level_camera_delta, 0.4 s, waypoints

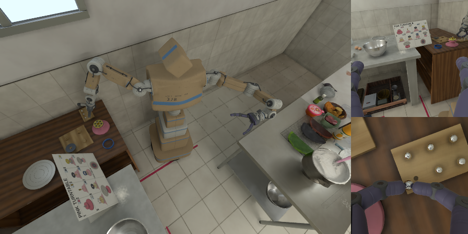R -644 1174 716, -39 91 -9, -22 0 97, 8, tips 0 -13 130, 0 11 131. L 474 867 497, -94 7 -34, -34 5 94, 126, tips 0 75 146, 0 -74 147. Base. Camera 1235, 6 85 52, 100 -7 0

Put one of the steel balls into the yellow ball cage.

R546449441502476497492t500506497i500491495 L501500500 B500500500
